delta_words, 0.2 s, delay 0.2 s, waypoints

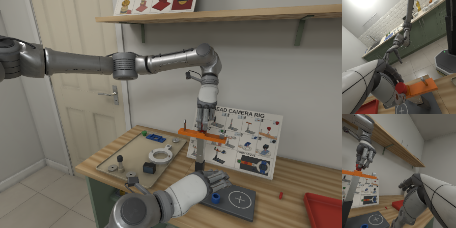R 91 399 417, 49 66 57, 76 -64 10, 104, tips 9 -10 133, 25 112 135, 6 113 135, -11 113 131. L 116 314 648, 1 100 0, 19 0 98, 26, tips 15 -29 134, 26 -71 136, 7 -72 135, -11 -46 60. Base. Camera 624, 0 38 92, 100 1 0

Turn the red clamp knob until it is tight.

R near 1 tipaway 0t500500500i500500500m500500500r500500500 L right 1 cw 21 tipleft 1 close 1t500501501i500500500m500500500r500501500 B500500500
